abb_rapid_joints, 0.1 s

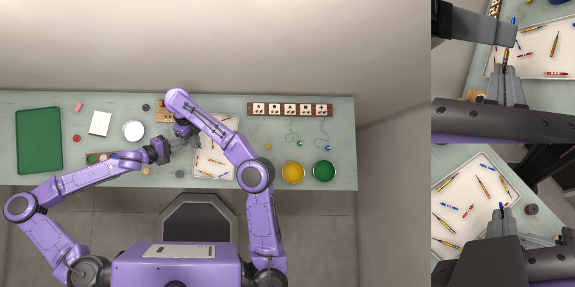R joints 101 -2 64 54 8 -142 -130, 466 -24 146, -57 -24 -78, -73 59 35, 5. L joints 73 58 86 123 -108 -21 148, 476 24 119, 38 -80 -47, -79 -2 -61, 6. Torso joints 724. Base. Camera 341 -89 1169, 13 -1 -99, 2 -100 1
T_ROB_R: MoveAbsJ [100.7,-2.1,64.0,54.0,8.1,-142.1,-130.4], vmax, fine, tool0;
T_ROB_R: g_MoveTo 4.9;
T_ROB_L: MoveAbsJ [72.8,58.5,86.5,122.9,-107.8,-20.8,147.5], vmax, fine, tool0;
T_ROB_L: g_MoveTo 5.6;
Set_torso [723.6];
Set_base [0.0,0.0,0.0];

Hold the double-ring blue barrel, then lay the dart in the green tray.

T_ROB_R: MoveAbsJ [98.5,-2.8,61.4,47.7,20.1,-147.5,-128.1], vmax, fine, tool0;
T_ROB_R: g_MoveTo 0.3;
T_ROB_L: MoveAbsJ [73.0,58.5,86.3,122.8,-107.1,-20.4,146.7], vmax, fine, tool0;
T_ROB_L: g_MoveTo 0.3;
